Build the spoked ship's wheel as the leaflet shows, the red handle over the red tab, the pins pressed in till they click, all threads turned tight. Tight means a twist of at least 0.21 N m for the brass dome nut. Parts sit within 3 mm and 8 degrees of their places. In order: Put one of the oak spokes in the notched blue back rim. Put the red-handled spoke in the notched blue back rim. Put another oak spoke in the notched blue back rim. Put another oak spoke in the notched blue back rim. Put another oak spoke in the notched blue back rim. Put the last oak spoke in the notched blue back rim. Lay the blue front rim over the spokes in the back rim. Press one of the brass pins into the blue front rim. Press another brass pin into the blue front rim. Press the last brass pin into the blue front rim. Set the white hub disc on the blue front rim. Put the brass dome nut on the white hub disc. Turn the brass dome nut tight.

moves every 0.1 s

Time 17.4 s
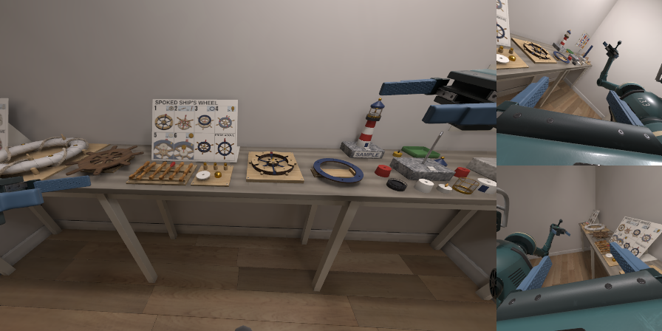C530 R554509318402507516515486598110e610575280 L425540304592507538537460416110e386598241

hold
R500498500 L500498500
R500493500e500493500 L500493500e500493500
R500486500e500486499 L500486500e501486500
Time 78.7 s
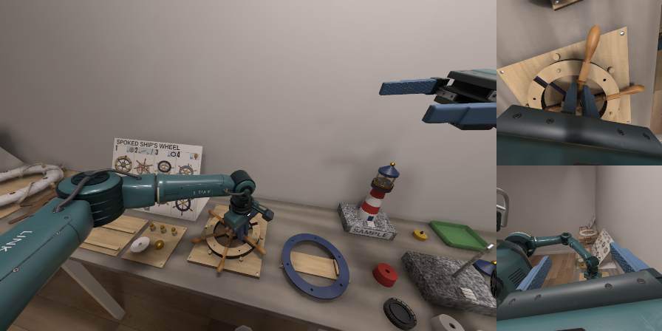C530 R556510315402507518517486598110e612576276 L494623341500600500433500426010e429551308

hold
hold
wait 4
L500502499
L500503499
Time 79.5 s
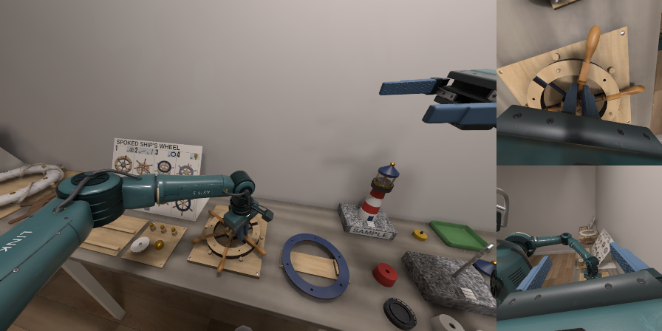C530 R556510315402507518517486598110e612576276 L494623341500600500433500426010e429551308

L500505500
L501506500
L501506500
L500506500
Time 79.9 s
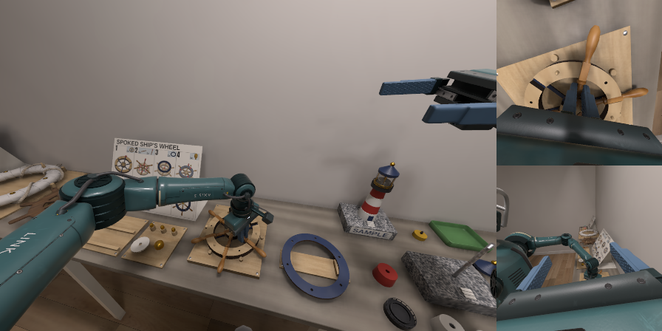C530 R556510315402507518517486598110e612576276 L494626341500600500433500426010e430553308

L500506500
L500505500
L500503500
hold
hold
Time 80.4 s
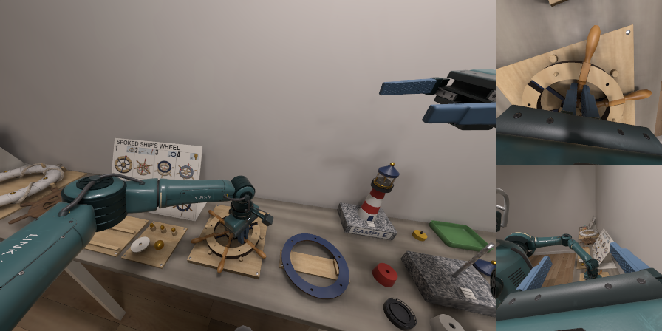C530 R556510315402507518517486598110e612576277 L494627341500600500433500426010e430554308

L500501500500500500510
hold
hold
hold
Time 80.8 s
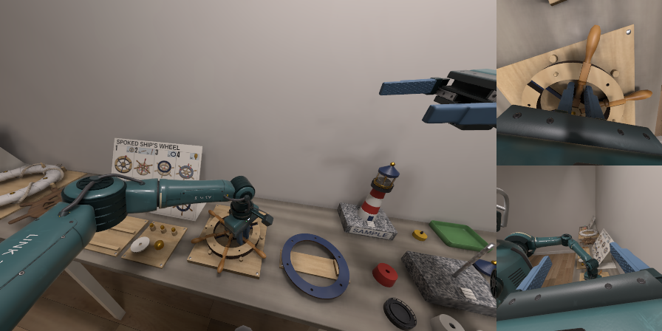C530 R556510315402507518517486598110e612576276 L494628341500600500433500426020e430554308

L500496500
L500488500
L496479500500498500500
L490473501499496499500
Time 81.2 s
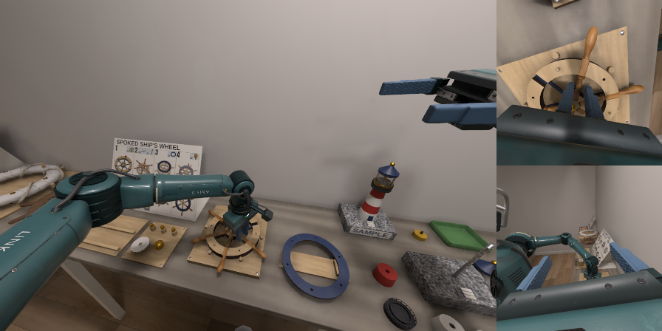C530 R556510315402507518517486598110e612576276 L493621341500600500434500425020e429551308

L479475502498492498503
L467482503497487497500
L458490502497484495500
L454495503497482495500e457496484
